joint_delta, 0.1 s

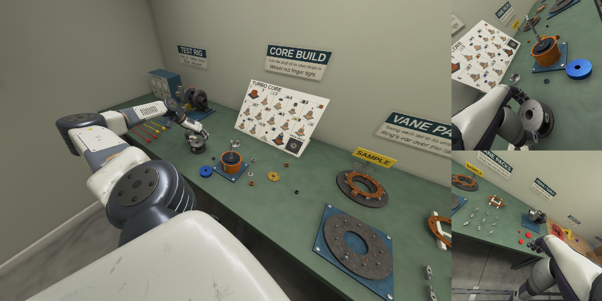R joints -41 72 86 115 90 -98 7, 343 -522 1176, 0 0 -100, 100 0 0, 96, tips 15 -12 123, 21 106 124, 4 106 125, -13 107 122, -28 104 102. L joints 101 113 -113 80 124 -62 -74, 299 664 912, 0 0 -100, -87 49 0, 64, tips 15 -8 125, 24 -88 126, 5 -87 125, -10 -40 63, -21 -39 57. Torso joints 709. Base. Head 57 43. Camera 95 70 1426, 40 61 -69, 84 -54 0

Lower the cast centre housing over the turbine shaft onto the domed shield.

R500497500498500500495500 L485509556520482470531485t502466494i499517499m501519497r500500497l500499498 B500500500 E499500
